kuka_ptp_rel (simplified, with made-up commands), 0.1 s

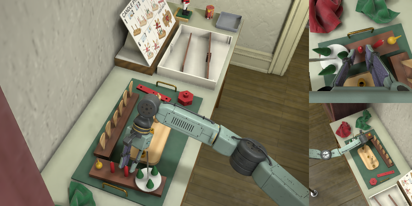R joints 55 86 -67 43 99 -94 109, 853 -295 863, 25 44 -86, 87 -50 -1, 27. Torso joints 605. Base. Camera 732 327 1910, 4 -66 -75, -100 -9 3

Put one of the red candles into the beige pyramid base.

PTP_REL {A1 -0.20, A2 -0.60, A3 -0.08, A4 0.29, A5 -0.36, A6 0.55, A7 0.16}
